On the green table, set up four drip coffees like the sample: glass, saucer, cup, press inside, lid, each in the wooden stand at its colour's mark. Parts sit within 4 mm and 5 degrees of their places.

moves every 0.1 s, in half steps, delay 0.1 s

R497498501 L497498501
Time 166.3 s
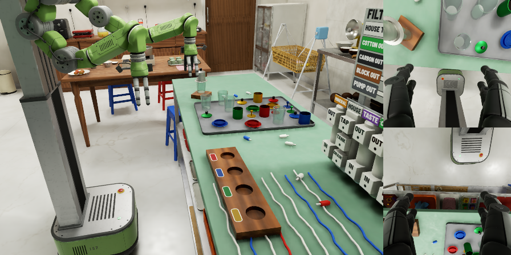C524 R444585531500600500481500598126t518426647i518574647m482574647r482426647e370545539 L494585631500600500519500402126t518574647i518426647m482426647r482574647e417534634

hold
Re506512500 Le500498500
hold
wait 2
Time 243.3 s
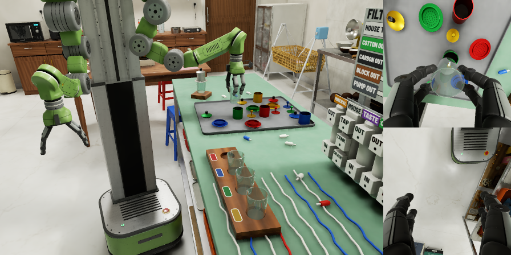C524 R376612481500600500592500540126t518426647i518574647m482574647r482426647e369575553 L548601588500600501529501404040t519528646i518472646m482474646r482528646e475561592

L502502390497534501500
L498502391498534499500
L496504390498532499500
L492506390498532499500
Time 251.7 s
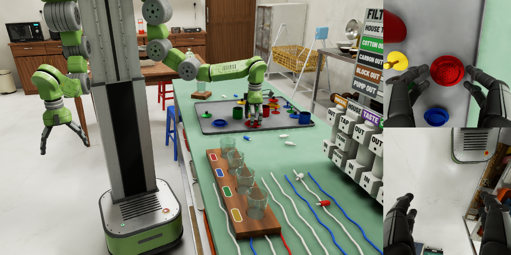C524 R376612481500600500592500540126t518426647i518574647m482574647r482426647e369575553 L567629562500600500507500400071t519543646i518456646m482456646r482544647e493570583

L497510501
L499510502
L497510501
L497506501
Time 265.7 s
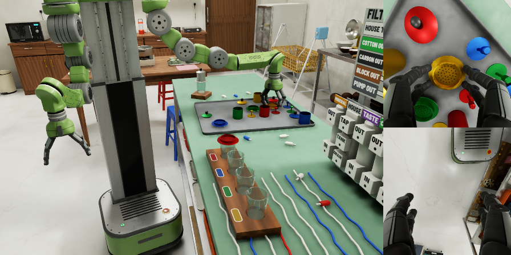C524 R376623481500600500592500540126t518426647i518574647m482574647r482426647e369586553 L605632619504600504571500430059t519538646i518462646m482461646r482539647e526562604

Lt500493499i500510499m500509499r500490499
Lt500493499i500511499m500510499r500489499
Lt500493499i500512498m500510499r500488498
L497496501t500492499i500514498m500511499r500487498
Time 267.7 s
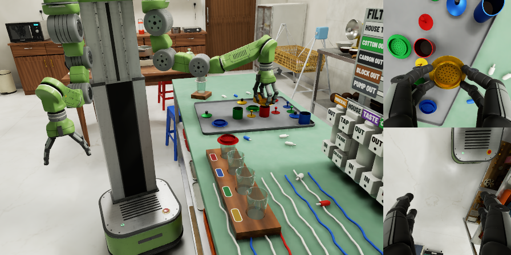C524 R376623481500600500592500540126t518426647i518574647m482574647r482426647e369586553 L582607569506600502541500409054t519535646i518465647m482466646r482535646e504566583

L452486402499526502500
L450488401499526502500
L452488402499526502500
L452488402499526502500
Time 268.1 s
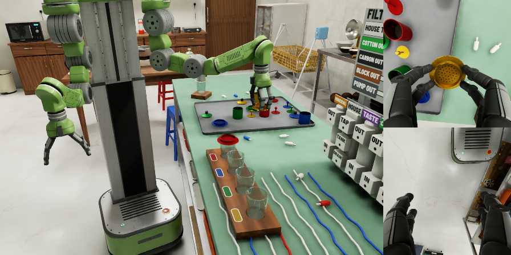C524 R376623481500600500592500540126t518426647i518574647m482574647r482426647e369586553 L572605549506600502524500403054t519535646i518465646m482466646r482535646e500565575

L452486402497526501500
L452486402498526499500
L451488404498526499500
L451488404499524502500
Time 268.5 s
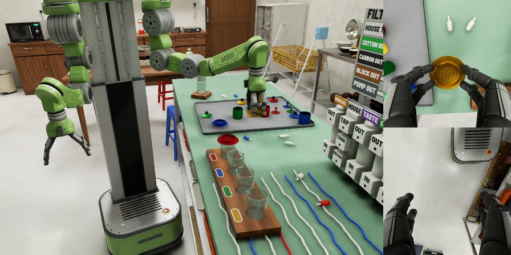C524 R376623481500600500592500540126t518426647i518574647m482574647r482426647e369586553 L562603528505600500505500400054t519535646i518465646m482466646r482535646e497563567

L452486402499524502500
L452488402498524499500
L454488403498524499500
L452488402498522499500
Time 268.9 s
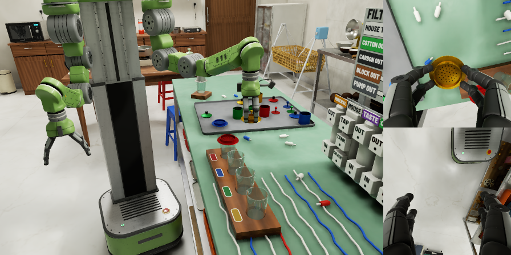C524 R376623481500600500592500540126t518426647i518574647m482574647r482426647e369586553 L551601505505600500485501401054t519535646i518465646m482466646r482535646e495560557

L452488402498522499500
L451492404497520501500
L453496405497520501500
L455502410498518499500
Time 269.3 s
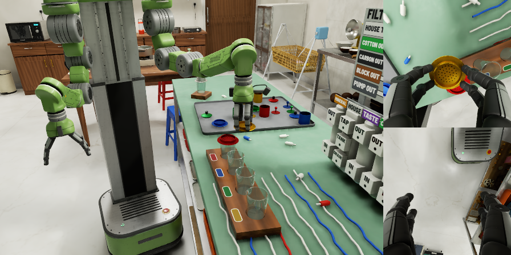C524 R376623481500600500592500540126t518426647i518574647m482574647r482426647e369586553 L541599484505600499469501405054t519535646i518465646m482466646r482535646e494556545

L460510418498516499500
L471516440498512499500
L482518464
L491514485496504500500
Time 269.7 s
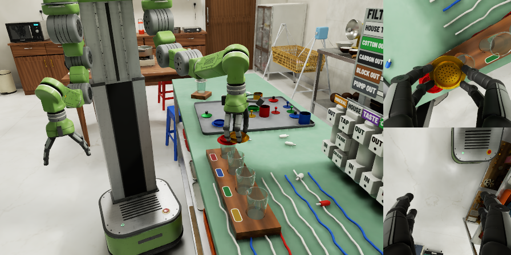C524 R376623481500600500592500540126t518426647i518574647m482574647r482426647e369586553 L533601468504600499459501409054t519535646i518465646m482466646r482535646e493552534

hold
L501502503498500499500
hold
hold
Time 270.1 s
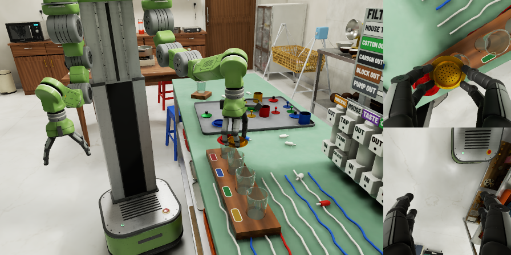C524 R376623481500600500592500540126t518426647i518574647m482574647r482426647e369586553 L532603464504600498457500410054t519535646i518465646m482466646r482535646e492552533

B503499500
L498498504 B510497500
L499498502 B519494500
B529491500
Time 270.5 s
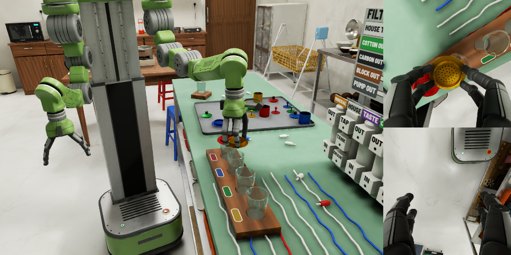C524 R376623480500600500592500540126t518426647i518574647m482574647r482426647e369586552 L532603463505600498457500410054t519535646i518465646m482466646r482535646e492553531

B538488500
B546486500
B551484499
B553484499
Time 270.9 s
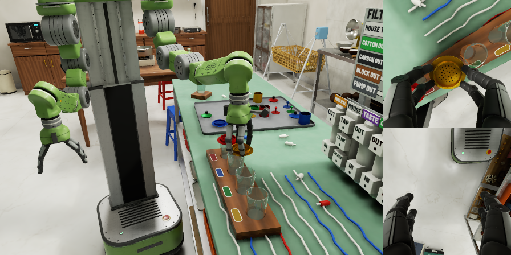C524 R378623464500600500592500540126t518426647i518574647m482574647r482426647e371586536 L534603448504600498457500410054t519535646i518465646m482466646r482535646e494552516

B553484500
B552484500
B549484500
B544486499
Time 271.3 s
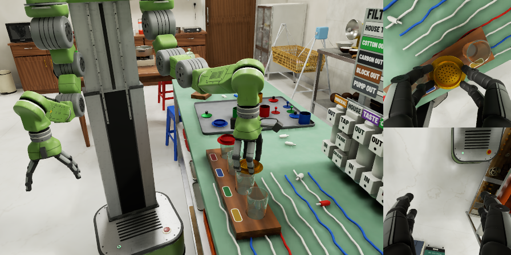C524 R380624443500600500592500540126t518426647i518574647m482574647r482426647e373586513 L536603427504600498457500410054t519535646i518465646m482466646r482535646e497553493

B537489500
B528492500
B518494500
hold
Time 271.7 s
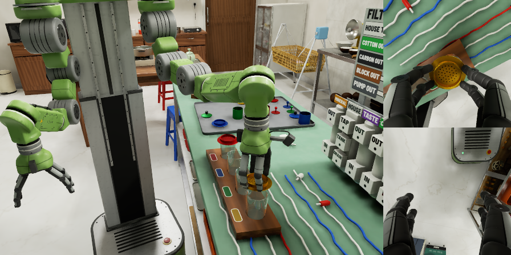C524 R382624424500600500592500540126t518426647i518574647m482574647r482426647e375586497 L538604407505600498457500410054t519535646i518465646m482466646r482535646e498553476

hold
hold
hold
hold
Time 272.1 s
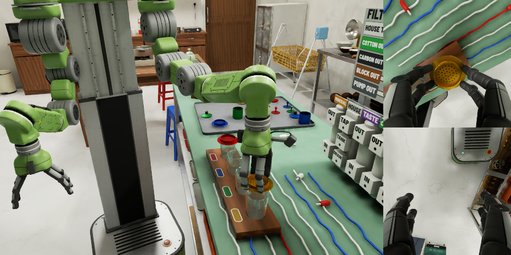C524 R382623423500600500592500540126t518426647i518574647m482574647r482426647e375586495 L538603406505600498457500410054t519535646i518465646m482466646r482535646e498553475

hold
hold
hold
hold
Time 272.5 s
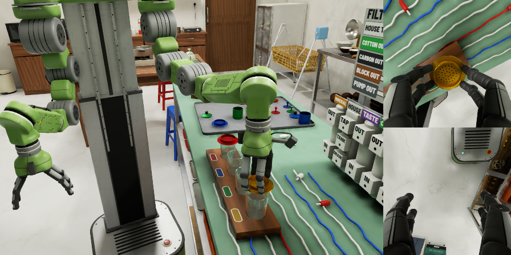C524 R382624422500600500592500540126t518426647i518574647m482574647r482426647e375586495 L538604405504600498457500410054t519535646i518465646m482466646r482535646e499552474

L498504504
L500514500
L499518497
L498516499
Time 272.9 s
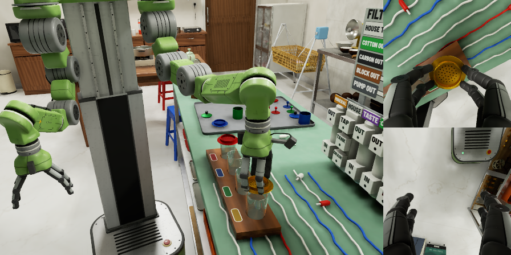C524 R382623423500600500592500540126t518426647i518574647m482574647r482426647e375586495 L538605406505600498457500410054t519535646i518465646m482466646r482535646e499553474

L498508499
hold
L498498504
hold
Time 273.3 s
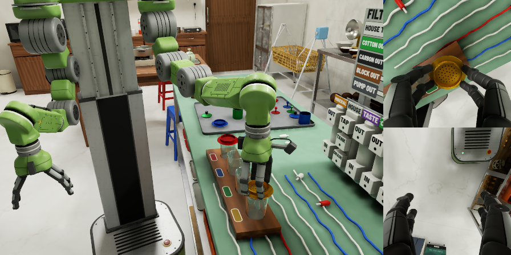C524 R382623422500600500592500540126t518426647i518574647m482574647r482426647e375586495 L538607405504600498457500410054t519535646i518465646m482466646r482535646e498554474

hold
hold
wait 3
L500498504
hold
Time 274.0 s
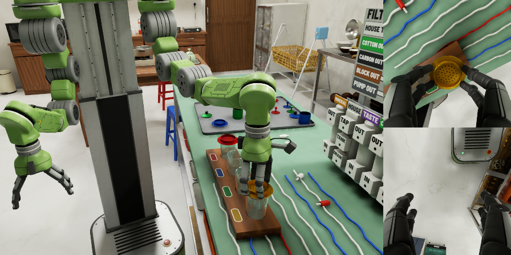C524 R382623422500600500592500540126t518426647i518574647m482574647r482426647e375586495 L538607405504600498457500410054t519535646i518465646m482466646r482535646e498554474

hold
hold
L497502503
L495506502
L495508502
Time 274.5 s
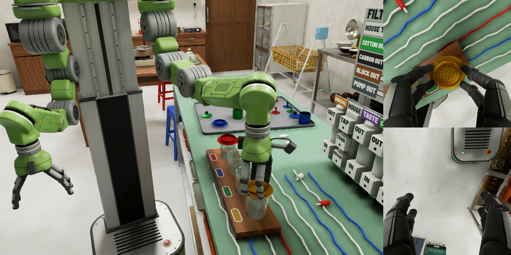C524 R382623422500600500592500540126t518426647i518574647m482574647r482426647e375586495 L538608405504600498457500410054t519535646i518465646m482466646r482535646e498554474

L497508503
L499510502
L500510500
L498508499
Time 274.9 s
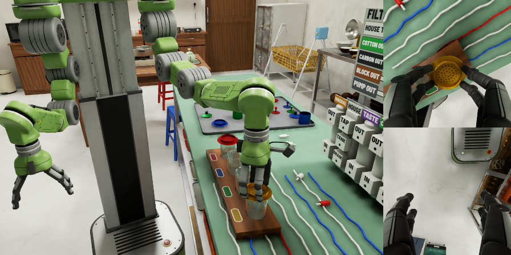C524 R382623422500600500592500540126t518426647i518574647m482574647r482426647e375586495 L537610405505600498457500410054t519535646i518465646m482466646r482535646e498556474

hold
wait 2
L499500502r500480496
Lt500490498i500515497m500514497r500485497
L499498502t500499500i500503500m500502500r500497500
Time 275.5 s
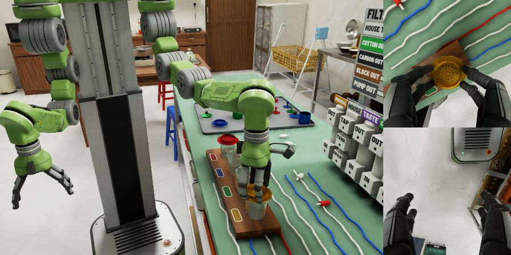C524 R382623422500600500592500540126t518426647i518574647m482574647r482426647e375586495 L537611405504600498457500410054t519535646i518465646m482466646r482535646e498556474

L498496504t500507500i500493500m500492500r500507500
L498486504t499509500i500491500m500490500r500509500
L500472506t499509500i500490500m500489500r500510500
L502454516t500504500i500495500m500494500r500505500
L505448530500496500500m500498500
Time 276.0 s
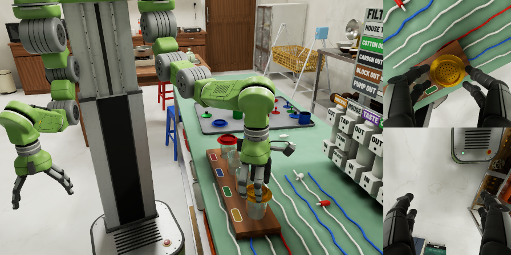C524 R382623422500600500592500540126t518426647i518574647m482574647r482426647e375586495 L537608405505600498457500410070t518543646i518457647m482458646r482543646e498555474

L510458558501492503500
L516478587501488503500
L519494605502486501500
L520502612502484501500m500501500
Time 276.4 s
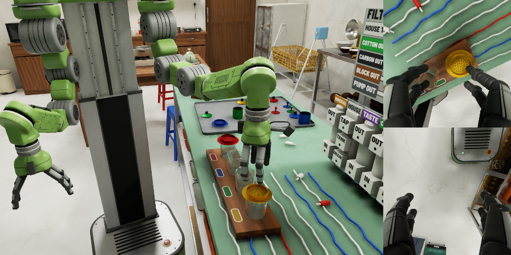C524 R382623422500600500592500540126t518426647i518574647m482574647r482426647e375586495 L540600416504600498461499408072t519544646i518456647m482455646r482544646e498556482

L519506614502482501500
L519508614503480503500
L519508614503478503500
L521508615504476502500
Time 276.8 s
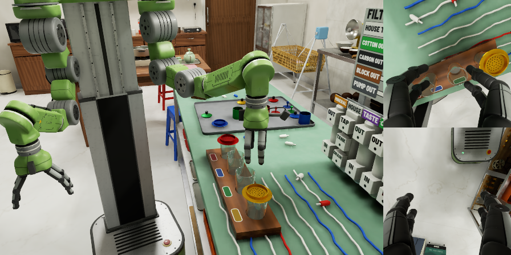C524 R382623423500600500592500540126t518426647i518574647m482574647r482426647e375586495 L543601436504600497471499404072t519544646i518456647m482456646r482544646e495562498

L521508615504476502500e482502564
L519508614504476502500
L519506614502474501500
L519508614502472501500
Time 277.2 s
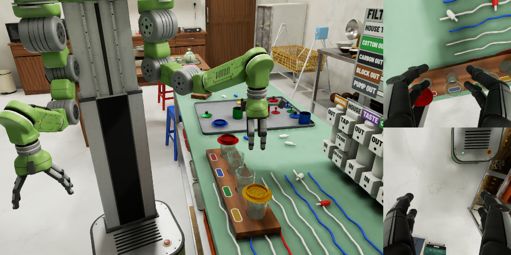C524 R382623422500600500592500540126t518426647i518574647m482574647r482426647e375586495 L548602463503600499490499401072t519544646i518456647m482456646r482544646e491564512

L521508615502470501500
L521508615504470502500
L519508614501468503500
L519508614502468501500
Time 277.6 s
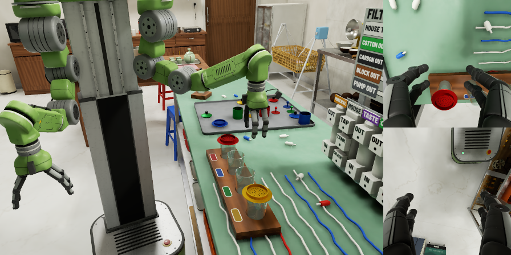C524 R382623423500600500592500540126t518426647i518574647m482574647r482426647e375586495 L553604486503600500511499401072t519544646i518456647m482456646r482544646e487566522

L519508614502466501500
L519508614502466501500
L521506615502466501500
L519508614502466501500
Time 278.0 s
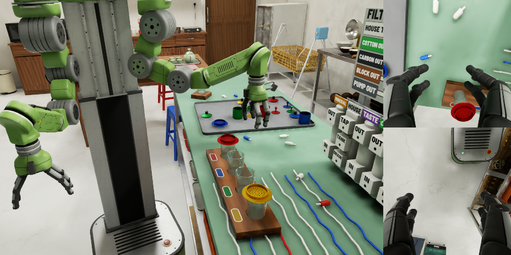C524 R382623422500600500592500540126t518426647i518574647m482574647r482426647e375586495 L557606509502600500534499406072t519544646i518456647m482456646r482544646e485567529

L519508614502466501500
L519508614502466501500
L519506614502466501500
L519506614502466501500
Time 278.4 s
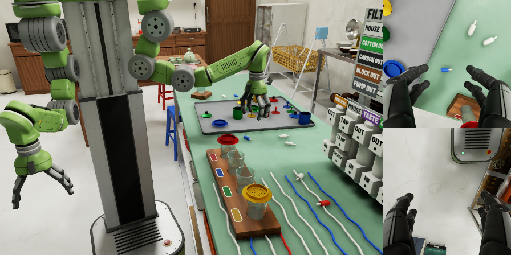C524 R382623423500600500592500540126t518426647i518574647m482574647r482426647e375586495 L562607533501600500556499417072t519544646i518456647m482456646r482544646e488568534

L519506614502468501500
L519506614500470500500
L519506614501472498500
L519506614503472499500
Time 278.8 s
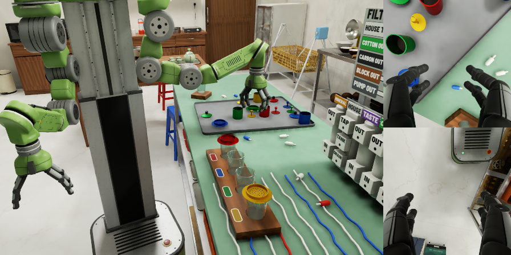C524 R382623423500600500592500540126t518426647i518574647m482574647r482426647e375586495 L566609553500600500572500430072t519544646i518456647m482456646r482544646e494567541

L520506612503474499500
L520506612501476498500
L520506612501476498500
L519506614500478500500
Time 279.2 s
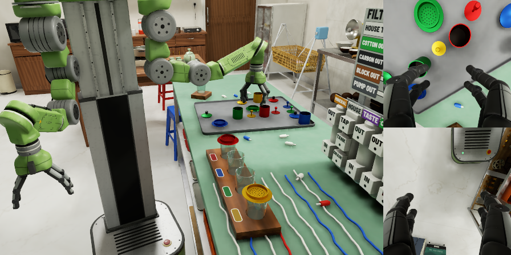C524 R382623423500600500592500540126t518426647i518574647m482574647r482426647e375586495 L571611580500600500585500447072t519544646i518456647m482456646r482544646e502566550

L519510610503480499500
L518516603503482499500
L513534583501486498500
L509548560501490498500
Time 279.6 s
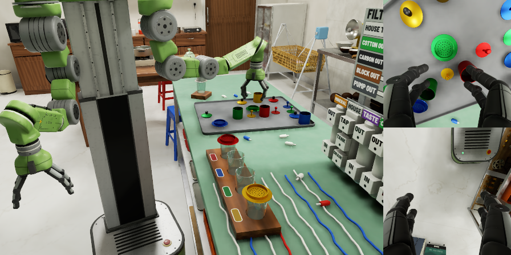C524 R382623423500600500592500540126t518426647i518574647m482574647r482426647e375586495 L574613600499600499591501459072t519544646i518456647m482456646r482544646e511563563

L505546535
L503532519503498497500
L502516505e499518502
L500504500
